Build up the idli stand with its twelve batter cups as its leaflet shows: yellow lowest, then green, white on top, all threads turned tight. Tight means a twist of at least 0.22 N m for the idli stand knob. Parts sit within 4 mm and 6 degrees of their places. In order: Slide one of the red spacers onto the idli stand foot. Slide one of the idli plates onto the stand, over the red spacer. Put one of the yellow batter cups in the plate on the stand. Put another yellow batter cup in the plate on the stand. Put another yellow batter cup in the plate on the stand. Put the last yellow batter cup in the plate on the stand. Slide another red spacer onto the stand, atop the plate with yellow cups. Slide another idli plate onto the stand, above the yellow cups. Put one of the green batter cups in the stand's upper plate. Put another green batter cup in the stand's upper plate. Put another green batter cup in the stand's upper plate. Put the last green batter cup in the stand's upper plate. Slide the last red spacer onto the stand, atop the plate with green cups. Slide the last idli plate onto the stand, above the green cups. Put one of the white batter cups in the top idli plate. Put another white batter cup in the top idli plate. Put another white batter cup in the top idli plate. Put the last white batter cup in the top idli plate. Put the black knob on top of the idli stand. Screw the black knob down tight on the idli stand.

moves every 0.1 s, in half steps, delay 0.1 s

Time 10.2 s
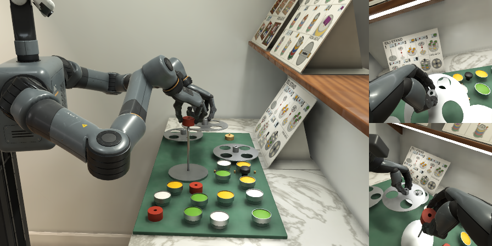C517 R505588531494594532599501516033t517522623i526571625m506570624r487542557e459577430 L520598569510593464403500474015t517470623i525439624m506438625r487458557e421578633

R498512500t504521495r500501499
hold
hold
R500522500e495504493
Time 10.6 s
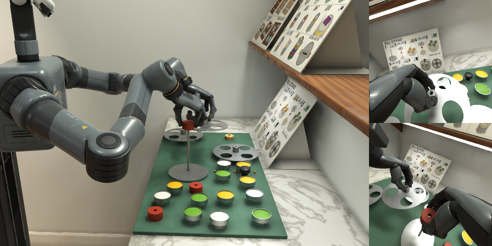C517 R505591532494595532599501516033t517522623i526571625m506570624r486543556e459578430 L520598569510593464403500474015t517470623i525439624m506438625r487458557e421578633

R498546500e488514490
R498564500
R498570500
R498574500
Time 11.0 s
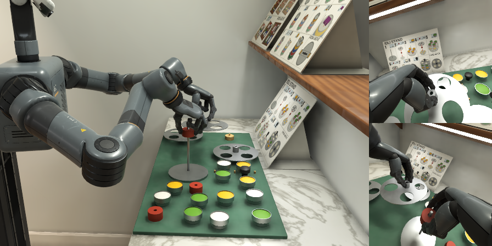C517 R505599531494595532599501516032t518522623i526571625m506570624r486543556e457581429 L520598569510593464403500474015t517470623i525439624m506438625r487458557e421578633

R498572500502500500500
R498572500
R498572500
R498568500e484524498
